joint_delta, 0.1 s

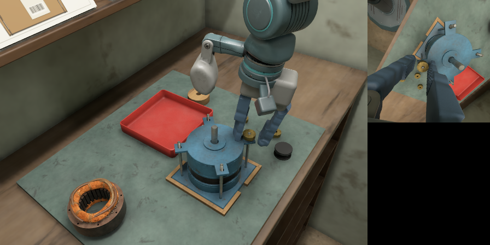R joints 35 25 118 9 30 50, 450 -266 120, 14 0 -99, 99 -4 14, 31. Torso joints 248. Camera 412 180 545, 25 -71 -66, -96 -28 -6

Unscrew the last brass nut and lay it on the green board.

R485496507416480869500
